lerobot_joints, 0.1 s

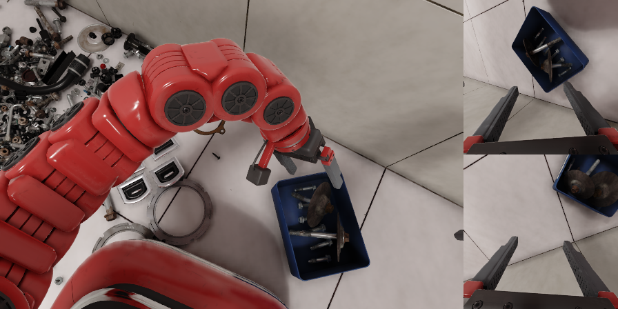R joints 24 7 32 30 72 -39 39, 448 -396 261, 8 -5 -100, 59 81 1, 80. L joints -37 6 24 23 76 -30 36, 490 -111 218, -5 -55 -83, 9 83 -55, 80. Torso joints 115. Camera 319 -5 728, 28 9 -96, 38 -92 2
{"right_j1.pos": 24.3, "right_j2.pos": 6.9, "right_j3.pos": 31.6, "right_j4.pos": 29.6, "right_j5.pos": 72.4, "right_j6.pos": -38.7, "right_j7.pos": 39.4, "right_grip.pos": 100, "left_j1.pos": -37.2, "left_j2.pos": 6.1, "left_j3.pos": 23.9, "left_j4.pos": 22.6, "left_j5.pos": 75.6, "left_j6.pos": -29.7, "left_j7.pos": 36.0, "left_grip.pos": 100, "t1.pos": 114.8}

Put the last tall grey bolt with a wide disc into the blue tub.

{"right_j1.pos": 24.3, "right_j2.pos": 6.9, "right_j3.pos": 31.6, "right_j4.pos": 29.6, "right_j5.pos": 72.4, "right_j6.pos": -38.7, "right_j7.pos": 39.5, "right_grip.pos": 100, "left_j1.pos": -34.8, "left_j2.pos": 6.5, "left_j3.pos": 24.1, "left_j4.pos": 23.3, "left_j5.pos": 77.2, "left_j6.pos": -30.7, "left_j7.pos": 37.5, "left_grip.pos": 100, "t1.pos": 114.7}
